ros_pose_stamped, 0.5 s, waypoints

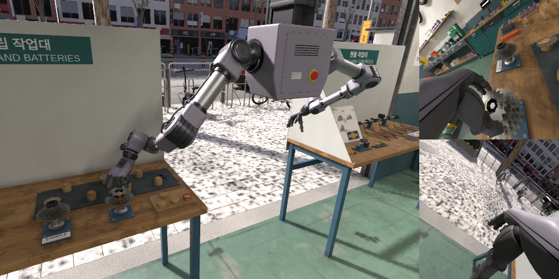R 371 -509 202, 0 0 -100, 100 0 0, 96, tips 15 -12 123, 26 105 124, 5 106 125, -16 106 122, -40 102 103. L 222 644 111, -1 1 -100, 52 -86 -1, 68, tips 15 -5 124, 24 -88 125, 5 -88 125, -12 -42 56, -28 -39 51. Base. Camera -771 770 666, 83 -46 -33, -48 -88 3
right_pose: {position: {x: 0.3713, y: -0.5095, z: 0.2020}, orientation: {x: -0.707, y: -0.707, z: 0.000, w: 0.000}}
right_gripper: {position: 0.0960}
right_thumb: {thumb_x: 0.0150, thumb_y: -0.0121, thumb_z: 0.1231}
right_index: {index_x: 0.0259, index_y: 0.1054, index_z: 0.1244}
right_middle: {middle_x: 0.0050, middle_y: 0.1063, middle_z: 0.1253}
right_ring: {ring_x: -0.0161, ring_y: 0.1062, ring_z: 0.1217}
right_little: {little_x: -0.0397, little_y: 0.1020, little_z: 0.1032}
left_pose: {position: {x: 0.2224, y: 0.6437, z: 0.1106}, orientation: {x: -0.963, y: -0.268, z: 0.004, w: 0.006}}
left_gripper: {position: 0.0685}
left_thumb: {thumb_x: 0.0153, thumb_y: -0.0046, thumb_z: 0.1245}
left_index: {index_x: 0.0242, index_y: -0.0877, index_z: 0.1254}
left_middle: {middle_x: 0.0050, middle_y: -0.0883, middle_z: 0.1252}
left_ring: {ring_x: -0.0117, ring_y: -0.0422, ring_z: 0.0559}
left_little: {little_x: -0.0275, little_y: -0.0392, little_z: 0.0512}
base: {forward: 0.0000, left: 0.0000, turn_left: 0.000}

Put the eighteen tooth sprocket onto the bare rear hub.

right_pose: {position: {x: 0.3714, y: -0.5095, z: 0.2020}, orientation: {x: -0.707, y: -0.707, z: 0.000, w: 0.000}}
left_pose: {position: {x: 0.2228, y: 0.6452, z: 0.1080}, orientation: {x: -0.965, y: -0.261, z: 0.003, w: 0.006}}
left_gripper: {position: 0.0535}
left_thumb: {thumb_x: 0.0160, thumb_y: -0.0144, thumb_z: 0.1245}
left_index: {index_x: 0.0243, index_y: -0.0825, index_z: 0.1255}
left_middle: {middle_x: 0.0050, middle_y: -0.0841, middle_z: 0.1250}
left_ring: {ring_x: -0.0116, ring_y: -0.0422, ring_z: 0.0558}
left_little: {little_x: -0.0273, little_y: -0.0393, little_z: 0.0511}
